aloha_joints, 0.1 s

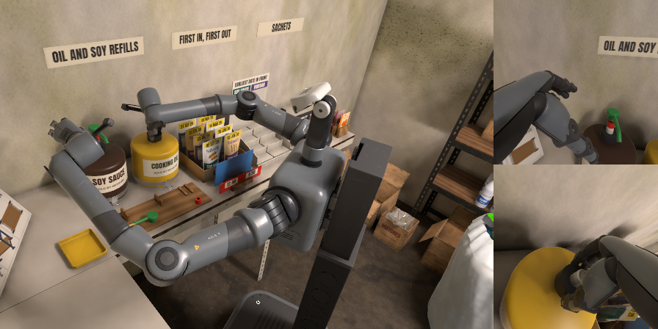R joints 100 26 -84 62 73 -106 118, 697 -67 206, 1 0 -100, 40 -92 0, 51, tips 16 12 124, 26 79 125, 6 79 125, -14 43 57. L joints 47 73 -17 79 -79 47 -157, 688 277 364, 37 -67 -65, -92 -17 -35, 96, tips 17 13 122, 29 -106 123, 6 -107 125, -18 -107 121. Torso joints 574. Base. Camera -117 908 957, 31 -76 -57, -89 -45 11
[0.824, 1.271, -0.303, 1.378, -1.387, 0.813, -2.748, 1.00, 0.017, 0.013, 0.122, 0.029, -0.106, 0.123, 0.006, -0.107, 0.125, -0.018, -0.107, 0.121, 1.749, 0.451, -1.466, 1.078, 1.276, -1.845, 2.057, 0.53, 0.016, 0.012, 0.124, 0.026, 0.079, 0.125, 0.006, 0.079, 0.125, -0.014, 0.043, 0.057, 0.574, 0.000, 0.000, 0.000]

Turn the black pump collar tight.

[0.823, 1.271, -0.303, 1.379, -1.387, 0.812, -2.747, 1.00, 0.017, 0.013, 0.122, 0.029, -0.106, 0.124, 0.006, -0.107, 0.125, -0.018, -0.107, 0.121, 1.747, 0.466, -1.465, 1.102, 1.268, -1.832, 2.037, 0.55, 0.016, 0.011, 0.124, 0.026, 0.080, 0.125, 0.006, 0.081, 0.125, -0.013, 0.042, 0.057, 0.574, 0.000, 0.000, 0.000]
